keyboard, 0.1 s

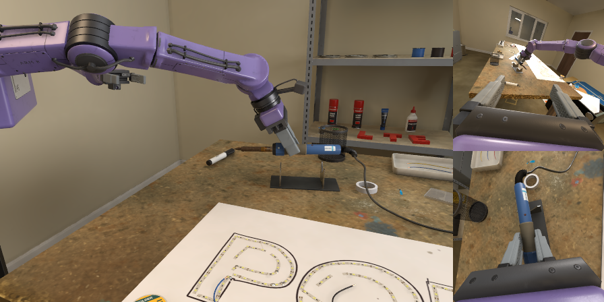R 160 250 761, 50 86 5, -16 15 -98, 28. L -332 110 1105, 76 7 -65, -64 -9 -76, 94. Camera 351, -1 32 95, 100 2 0

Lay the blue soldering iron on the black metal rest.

R> f8 s1 x10
